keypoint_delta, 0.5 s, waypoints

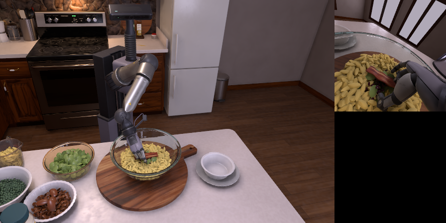R -70 736 802, 37 93 10, 25 0 -97, 40, tips 12 3 98, 13 76 98, 5 36 62, -8 34 55. Camera 827, 2 53 85, 100 -4 0

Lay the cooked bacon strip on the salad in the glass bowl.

R490376524499500503502499495t500500500i500500500m500500500r500500500
